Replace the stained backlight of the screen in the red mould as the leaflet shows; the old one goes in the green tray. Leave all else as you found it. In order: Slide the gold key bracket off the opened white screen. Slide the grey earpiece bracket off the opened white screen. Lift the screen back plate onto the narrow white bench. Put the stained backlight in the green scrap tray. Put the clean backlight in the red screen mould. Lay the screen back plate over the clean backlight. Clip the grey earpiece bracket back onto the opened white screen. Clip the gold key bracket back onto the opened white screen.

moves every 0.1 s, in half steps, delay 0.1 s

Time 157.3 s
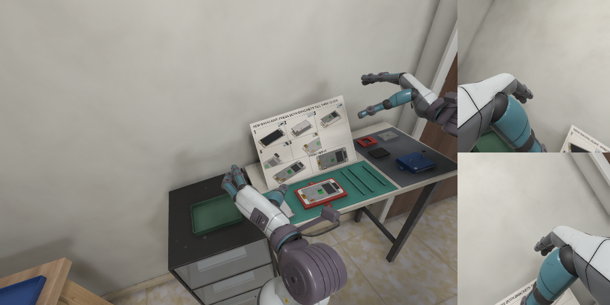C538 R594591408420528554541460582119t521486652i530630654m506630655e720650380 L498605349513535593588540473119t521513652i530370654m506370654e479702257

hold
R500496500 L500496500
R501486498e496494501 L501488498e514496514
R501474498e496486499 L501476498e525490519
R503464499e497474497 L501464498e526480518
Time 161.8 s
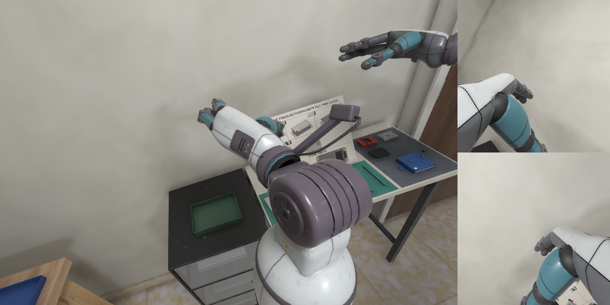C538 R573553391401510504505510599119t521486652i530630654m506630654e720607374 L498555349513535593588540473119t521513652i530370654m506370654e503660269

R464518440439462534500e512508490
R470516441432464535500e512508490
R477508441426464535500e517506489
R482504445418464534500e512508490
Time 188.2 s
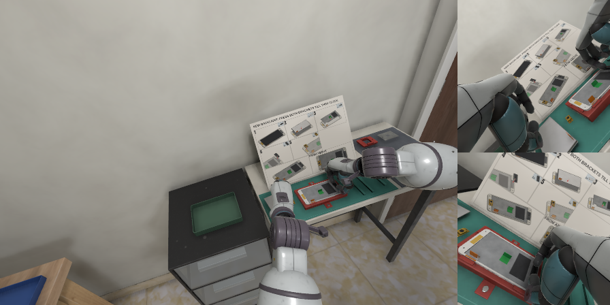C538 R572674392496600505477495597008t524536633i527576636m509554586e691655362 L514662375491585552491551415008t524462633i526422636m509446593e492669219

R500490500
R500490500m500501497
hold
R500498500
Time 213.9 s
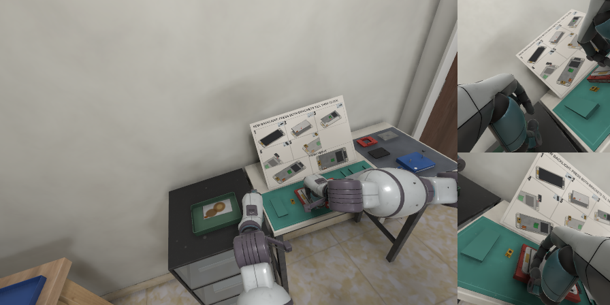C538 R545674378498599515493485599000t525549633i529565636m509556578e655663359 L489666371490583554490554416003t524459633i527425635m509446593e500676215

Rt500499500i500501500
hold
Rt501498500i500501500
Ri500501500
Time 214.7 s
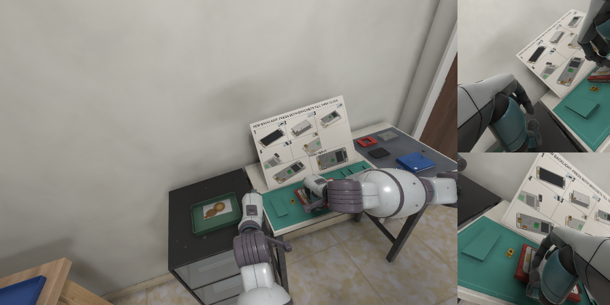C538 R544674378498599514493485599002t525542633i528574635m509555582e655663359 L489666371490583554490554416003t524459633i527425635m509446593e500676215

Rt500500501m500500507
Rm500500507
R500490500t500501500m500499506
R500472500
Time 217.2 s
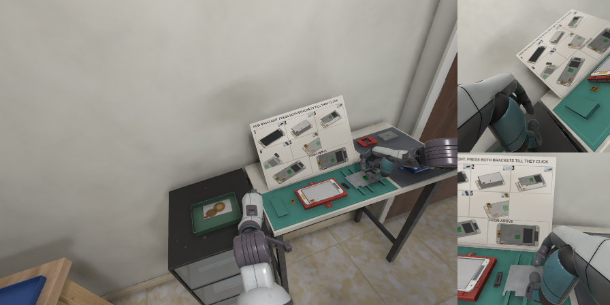C538 R602672399450586504496494600004t524541633i527576636m509554593e743639341 L489666371490583555490554416003t524459633i527425635m509446593e500676215

R500520500500498500500
R501516498
R500510500
R500504500
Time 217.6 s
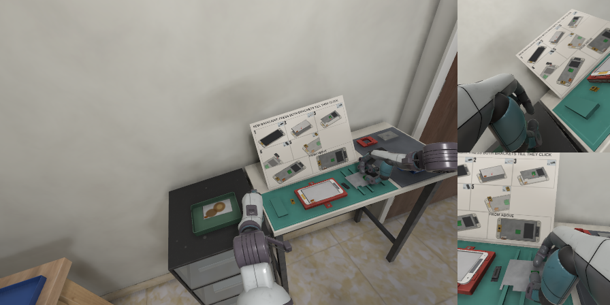C538 R603677399450587503494493600004t524541633i527576636m509554593e743639340 L489666371490583554490554416003t524459633i527425635m509446593e500676215

hold
hold
Rt500503500i500496500
Rt500505500i500495500
Ri501495500
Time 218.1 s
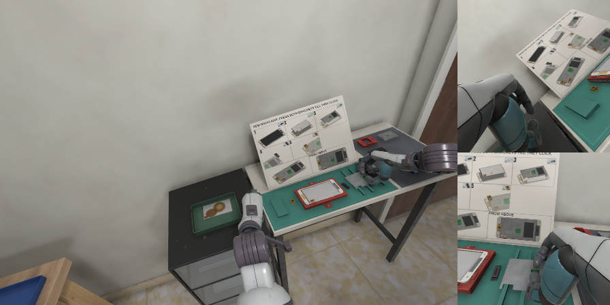C538 R603677399450587503494493600002t524542633i527574636m509554593e743640340 L489666371490583554490554416003t524459633i527425635m509446593e500676215

Rt500504500i501495500
Rt500503500i501495500
Rt500503500i500495500
Rt500503500
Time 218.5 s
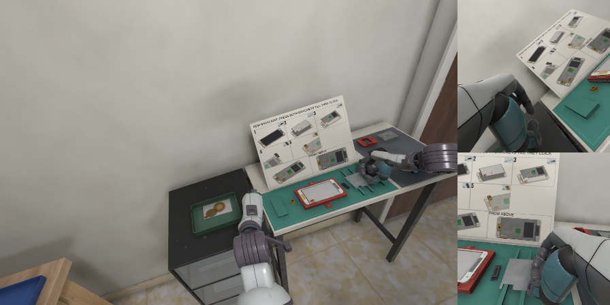C538 R603677399450587503494493600000t524547633i528567636m509554593e743640340 L489666371490583554490554416003t524459633i527425635m509446593e500676215

Rt500504500
Rt500501499i500498498
Rt501503498i501495497m500500497
Rt501505496i501493495m500499496
hold
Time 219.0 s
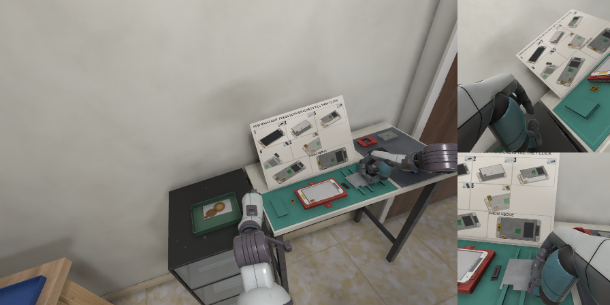C538 R603677399450587503494493600000t524548633i528566635m509554592e743640340 L489666371490583554490554416003t524459633i527425635m509446593e500676215

Rt501506497i501493497m500500496
Rm500500496
Rm500500496
Rm500500496
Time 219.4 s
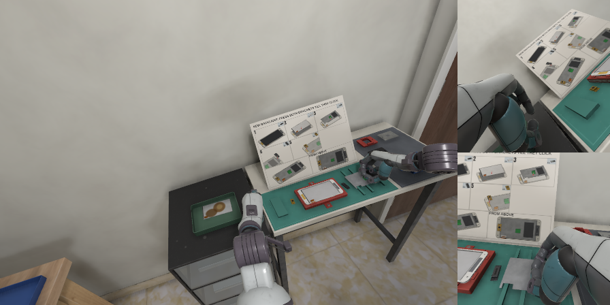C538 R603677399450587503494493600000t524548633i528564635m509554587e743640340 L489666371490583554490554416003t524459633i527425635m509446593e500676215

R500492500
R500480500m500500496
R492466499e495490513
R476456496m500501497e480502520
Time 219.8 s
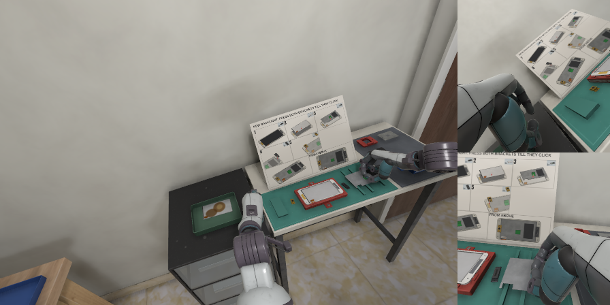C538 R603675399450587503494493600000t524548633i528564635m509554583e743639340 L489666371490583554490554416003t524459633i527425635m509446593e500676215

R448460490502502501500e449538524
R418480481503502499500e412576526
R398494476503502499500m500501499e387592525
R392496476504504499500e377586524
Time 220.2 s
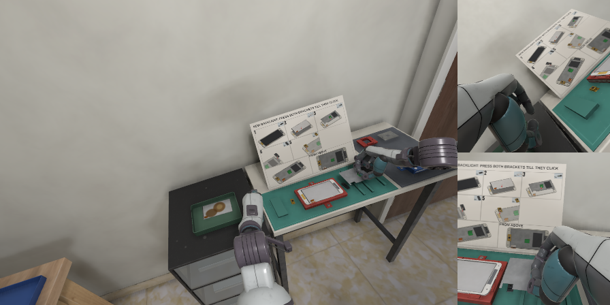C538 R593668397450587504495492600000t524548633i528564635m509555580e733646345 L489666371490583554490554416003t524459633i527425635m509446593e500676215

R392496476504504499500e374574521
R392496474504502499500e373562516
R399496474504502499500e381550513
R408498478503504499500e393538509
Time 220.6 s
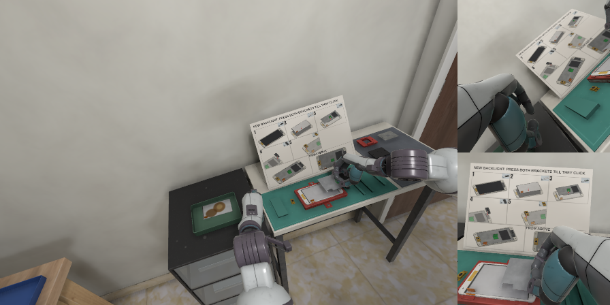C538 R570667392451587508497489599000t524548633i528564635m509556579e706663349 L489665371490583554490554416003t524459633i527425635m509446593e500676215

R431504484e420526503
R463516491
R487520495502500501500
hold
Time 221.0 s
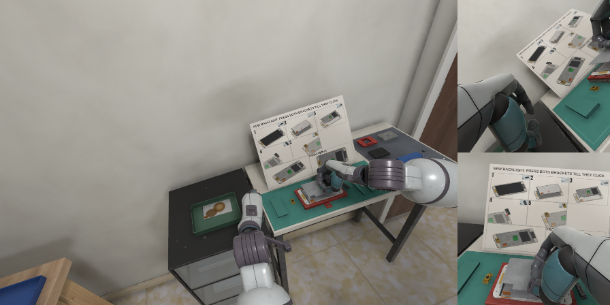C538 R555668389451587510499488599000t524548633i528564635m509556579e689669350 L489666371490583554491554416003t524459633i527425635m509446593e500676215

hold
hold
hold
R501508504496498499500
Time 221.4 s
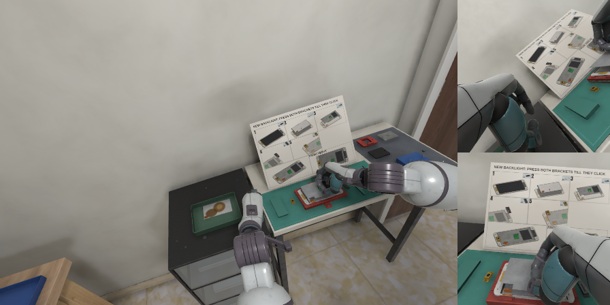C538 R555670388451587510499488599000t524548633i528564635m509556579e689669349 L489665371490583554490554416003t524459633i527425635m509446593e500676215

R504514508494498500500
R502516505496498501500
R502518501498498499500
R500514500
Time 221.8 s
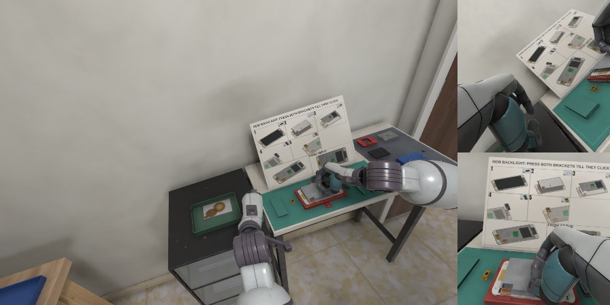C538 R555672389451587507498491600000t524548633i528564635m509556579e690669349 L489666371490583554490554416003t524459633i527425635m509446593e500676215

R500508500
R498504499
R496504499
R496502499
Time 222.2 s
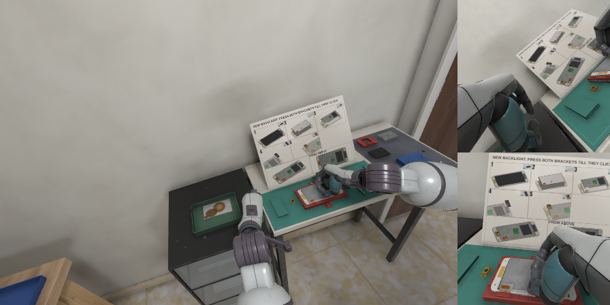C538 R555674389451587507497491600000t524548633i528564635m509556579e691670348 L489666371490583554490554416003t524459633i527425635m509446593e500676215

R496500499499500502500
R497500497
R498502495
R500502494497500501500
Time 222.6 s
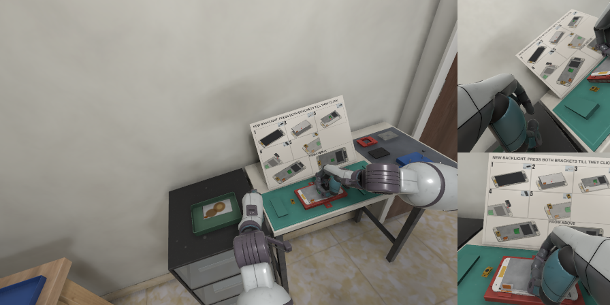C538 R554674389451587506497491600000t524548633i528564635m509556579e691670348 L489666371490583554490554416003t524459633i527425635m509446593e500676215

R500502494496500501500
R499504497494500498500
R500504500494500498500
hold
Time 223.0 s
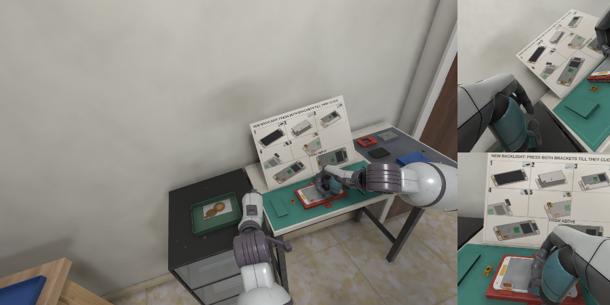C538 R555675388451587504497494600000t524548633i528564635m509556579e690670348 L489666371490583554490554416003t524459633i527425635m509446593e500676215

hold
Rt501505498i501495497 Lt500502500i500498500
Rt500502499i500498499
Rt500499500i500501500
hold
Rt500499500i500501500
Rt500498500i500501500
Rt500496500i500503500
Rt500491501i499509499m500499504
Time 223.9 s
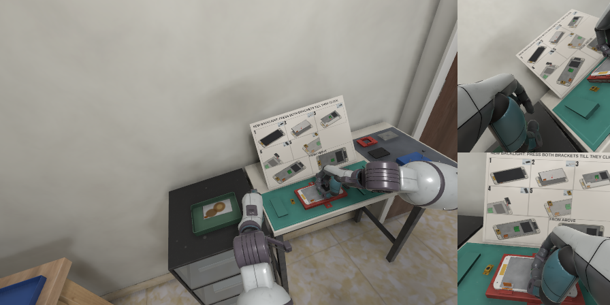C538 R555675388451587503497495600000t524548632i528567636m509556579e690670348 L489666371490583554490554416006t524461633i527423635m509446593e500676215

Rt500486501i498512499m500500507
Rt499483501i498511500m500500507
Rt499485501m499500507
Rt500489501m499499506
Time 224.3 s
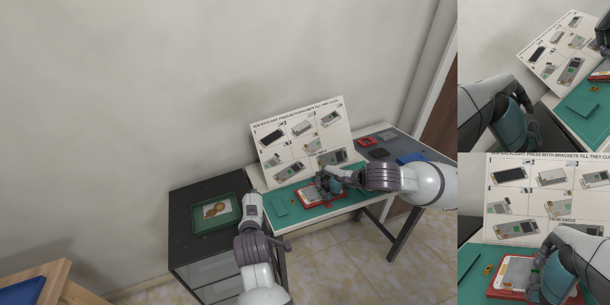C538 R555675388451587503497495600007t525538632i526577635m509555584e690670348 L489666371490583555490554416006t524461633i527423635m509446593e500676215

Rt500494500m500499505
Rt499497500m500500503
Rm500500502
Rt498500501
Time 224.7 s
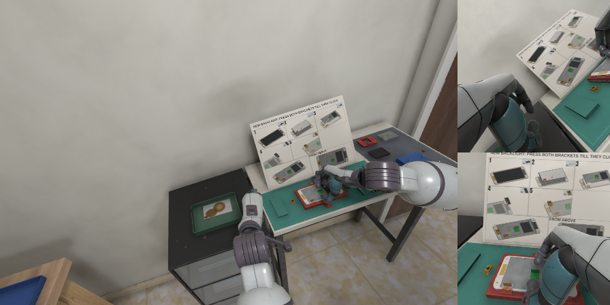C538 R555675388451587503497495600021t525526632i526581635m508554592e690670348 L489666371490583554490554416006t524461633i527423635m509446593e500676215

Rt498501501
Rt498502501
Rt499504500
Rt499505499
Rt499505499
hold
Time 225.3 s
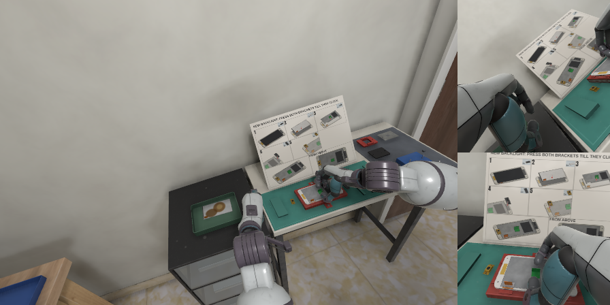C538 R555675388451587503497495600016t524531632i526581635m508554593e690670348 L489666371490583554490554416006t524461633i527423635m509446593e500676215

Rt499502500
Rt499501501
R499498502 L502500501
R501482503e500490513 L517502506494498498500
R506466502501498496500t500499501 L535502515487498495500
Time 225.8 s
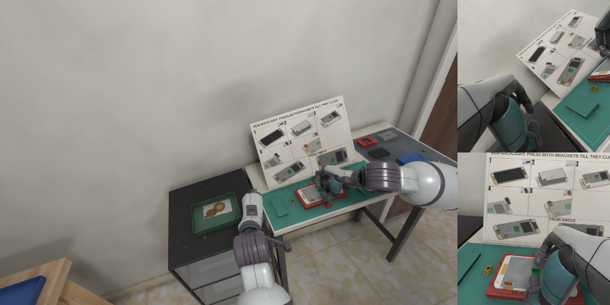C538 R555675388451587503497495600013t524534632i526581635m508554593e690670348 L489665371490583555490554416006t524461633i527423635m509446593e500676215

R527466508503490486500t501500501 L558500523477496492500
R548476513504484476500t501501501 L575502529469496491500
R560484517504480470500 L586502533467496492500
R562490516504478470500t500502500e545442535 L587502535465494490500
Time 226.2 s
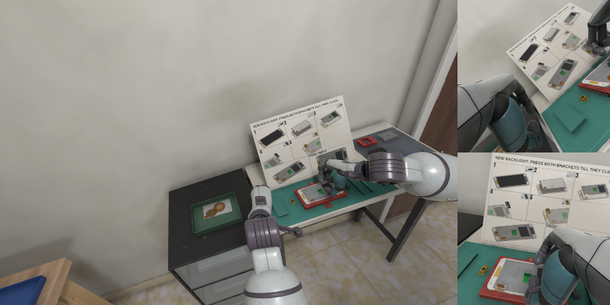C538 R560669389459591503491493599013t524534633i526581635m508554593e693664354 L501667375494591541495541409006t524461633i527423635m509446593e502677227

R560494515505478468500e545442533 L587502535465494490500
R560494515505478468500 L585504535465494490500
R559496515504480470500 L577516529469496491500
R555504511506482472500 L563528525475496493500
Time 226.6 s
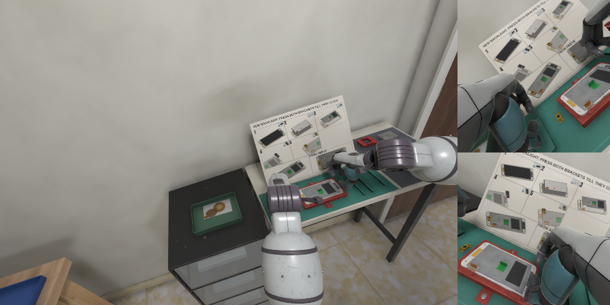C538 R572668392478598502476492597012t524536633i526581635m508554593e702653361 L517667380498598520500520402006t524461633i527423635m509446593e507675248

R536520506504488482500 L538536513484498497500
R514530503501494492500 L513532505
R501524498 L498522499
hold
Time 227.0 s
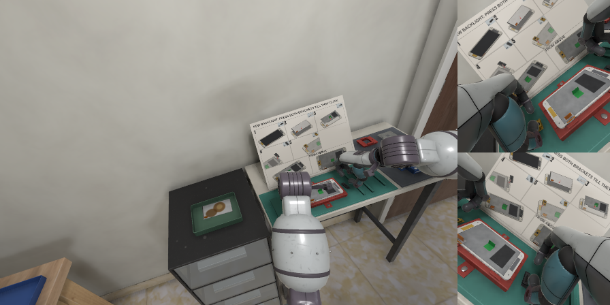C538 R583672395495600504464494593011t524536633i526581635m508554593e708648361 L529674384502600505503505400006t524461633i527423635m509446593e511675256

R500500500
hold
hold
hold
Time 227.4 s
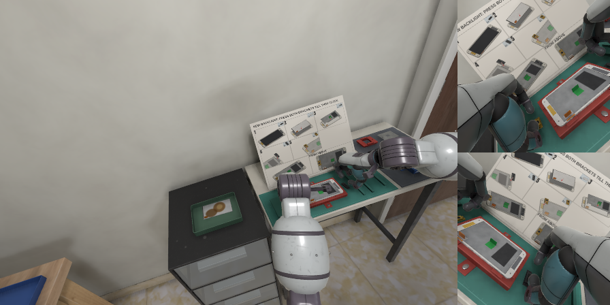C538 R583672394495600504464494593011t524536633i526581635m508554593e708648361 L528675384502600505503505400006t524461633i527423635m509446593e511675255

R498512499t500498500i500502500 L499510502500496500500
R499524497 L499522502500492500500
R501530496 L501526503500492500500
R501524496e503502497 L501520503500496500500
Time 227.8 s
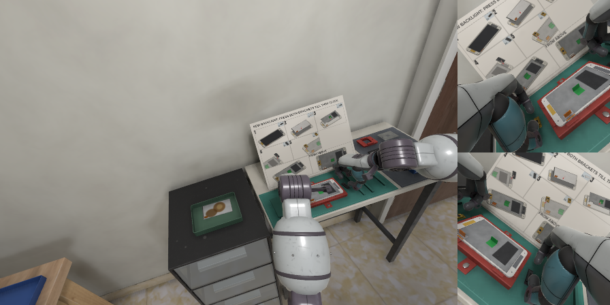C538 R583675394495600504464494593013t524535633i526582635m508554593e708649360 L528677384502600505506505400006t524461633i527423635m509446593e513676255

R501520498501500498500e503500499 L500518500
R499516502 L500516500
R500510500
hold
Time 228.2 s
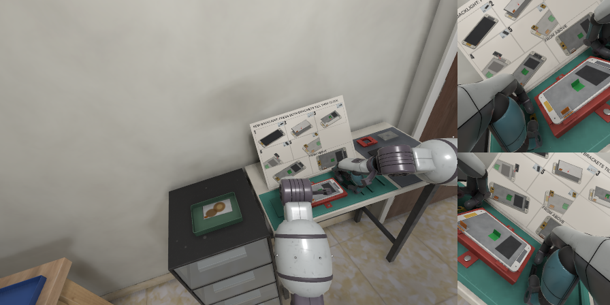C538 R583679394496600504464494593014t524534633i526583635m508554593e708650360 L528681385502600505508505400006t524461633i527423635m509446593e514677254

L500502500
hold
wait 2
Rt500503500i500497500 Lt500497500i500503500
Rt500505500i500495500 Lt500495500i500504500
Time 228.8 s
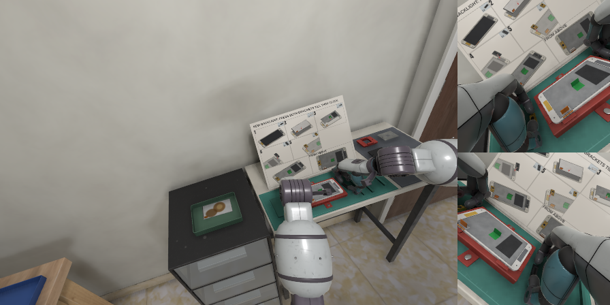C538 R583680394496600504464494593014t524534633i526583635m508554593e709650359 L528682385502600505507505400006t524460633i527423635m509446593e514677253

Ri500495500 Li500504500
Ri501495500 Lt500496500i500504500
Rt500496500i500495500 Lt500502500i500500501
Rt500498499i500498499 Lt500500499i500502499m500500499
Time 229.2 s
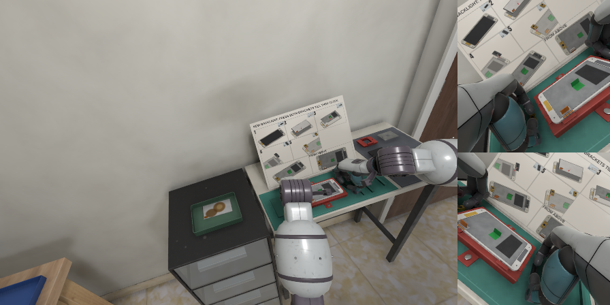C538 R583680394496600504464494593008t524538634i526578636m508554593e709650359 L528682385502600505508505400000t524457633i527426636m509446593e514677253

Rt501501498i501498498m500500497 Lt501498498i501503498m500501496
Ri500499498m500499496 Lt501498499
Rt500503500i500497499 Lt501497499m500500496
Rm500500496 Li500503499m500500496
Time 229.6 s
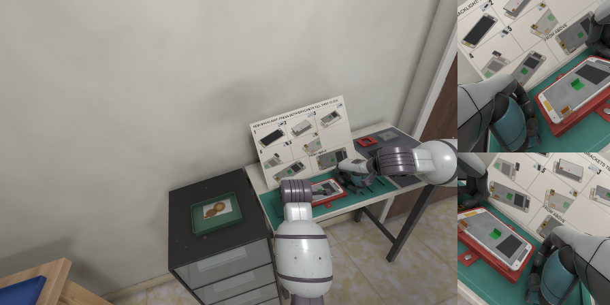C538 R583680394496600504464494593008t525537632i526577635m508554590e709650359 L528682385502600505508505400000t524457633i527427635m509447589e514677253

Rm500500496 Lm500500496
Rt500504499i501496499m500500496 Lm500500496
R500498500m500500496 L500496500
R500490500 L500488500m500499497
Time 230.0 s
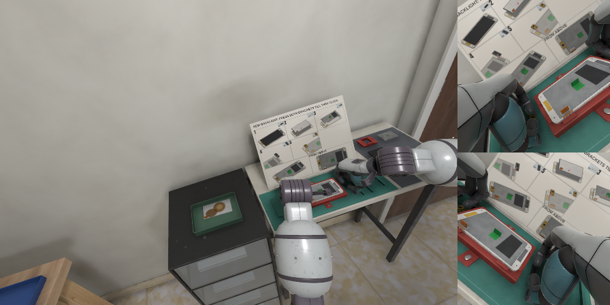C538 R583680394496600504464494593008t524537633i526576636m508554585e709650359 L528682385502600505507505400000t524457633i527427635m509447585e514677253

R497480501m500501497 L500478500501500498500
R497468501 L498468499499500496500
R490466499500504500500 L495470496500502489500m500499498
R474472495500512500500 L489476494501504479500
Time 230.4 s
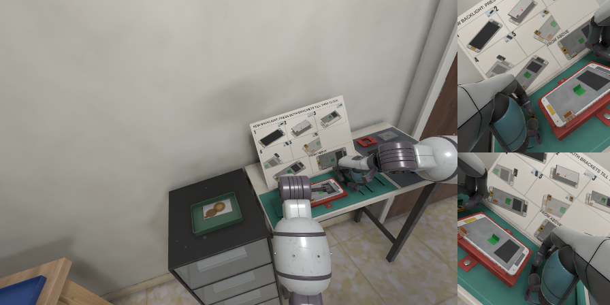C538 R582675394496600505464494593008t524537633i527576636m508555581e708649361 L528676384504600505507505400001t524457633i527427635m509446582e513676255

R460484492500518500500 L484488492501504473500
R456492493501520498500 L480490491501504473500
R460500492499518497500e433518510 L484492492501506475500
R472504494501514498500 L491492495500504481500
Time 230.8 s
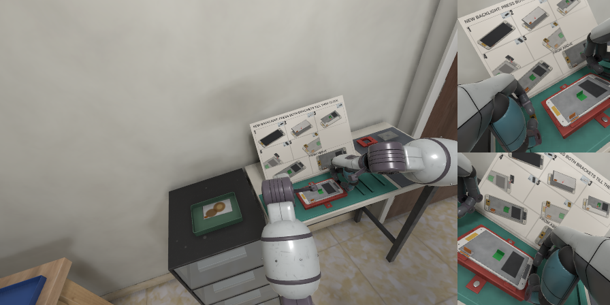C538 R576672393496600505474495597008t524537633i527576636m508555581e696653362 L526674383520598506505505400001t524457633i527427635m509445581e512676254

R488508498 L496494499500502487500
hold
L500500500
R500500500500500500500
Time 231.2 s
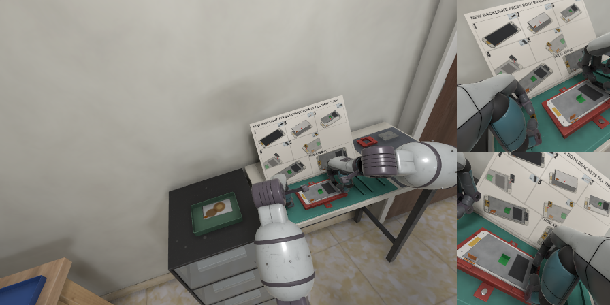C538 R572673392497600505481495598008t524537633i527576636m508555581e690655363 L525672382530595505504504400001t524457633i527427635m509445581e512676253

R498500499
hold
hold
R502502501500504500500
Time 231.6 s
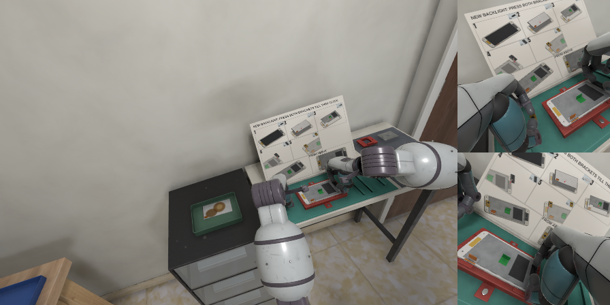C538 R572673392497600505481495598008t524537633i527576636m508555581e689655363 L525672382530595505504504400001t524457633i527427635m509445581e512676253

R502506501500508500500
R500510500
R498512499
R500514500
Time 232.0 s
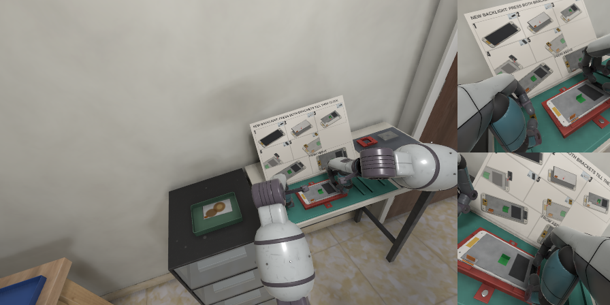C538 R572674392497600505484495599008t524537633i527576636m508555581e689656362 L525672382530595505504504400001t524457633i527427635m509445581e512676253

R500514500
R500520500
R500524500
R500520500
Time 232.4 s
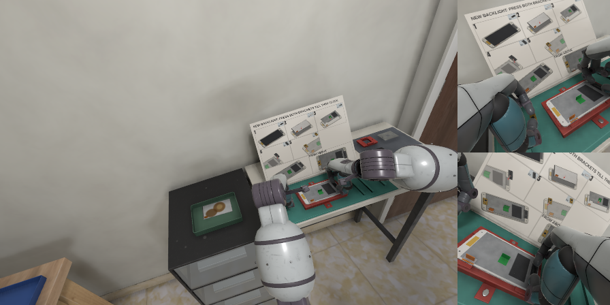C538 R572675392496600505484494599009t524537633i527576635m508555581e689657362 L525672382530595505504504400001t524457633i527427635m509445581e512676253

R500514500
R500512500
hold
hold
R500510500t500503500i500496499
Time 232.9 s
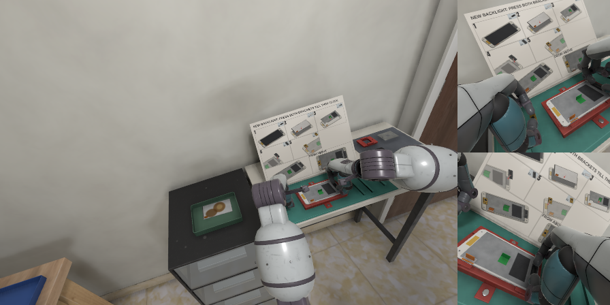C538 R572675392496600505484494599008t524537632i527577635m508555581e689657362 L525672382530595505504504400001t524457633i527427635m509445581e512676253

R500508500t500501500i500499500
R500506500t500499500i500501500
R500504500
R500502500t500498500
R500498500i500502500
R500484500t500497500i499504500 L506500500501498504500
R506470500502500501500t500494500i499508500m500500503 L516500502499494508500
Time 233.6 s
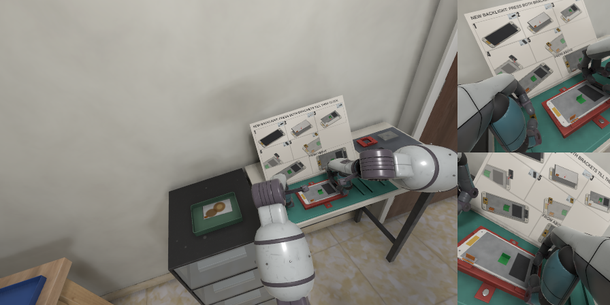C538 R572675392497600505484495599011t524535632i527578635m508555581e689657362 L525672382530595505504504400001t524457633i527427635m509445581e512676253

R530460494506496500500t501493501i499509500m500499507e533476508 L528502504499492515500
R557460489512490502500t500496501m500500508e571466502 L536502506498490518500
R579460486518484502500m500500507e605458493 L544502507497486520500
R589466483518482502500m500500505e621452484 L547504506496486522500
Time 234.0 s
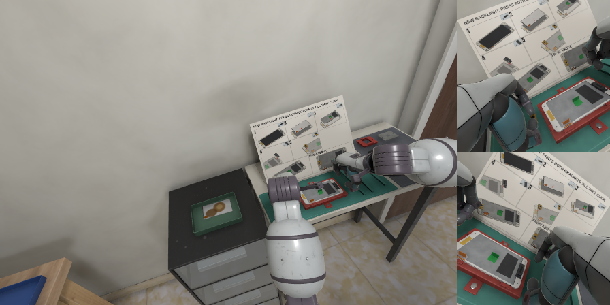C538 R580666391496599512479488597022t524528633i526587635m508554589e695652363 L531673383519598506510504401001t524457633i527427635m509445581e514677255

R584466483518484502500m500500503e620442479 L542502507498486523500
R575472486516486502500 L536502506499488521500
R555480490512490502500t501500500 L524506504497492514500
R537488492506492500500 L514510503497496508500
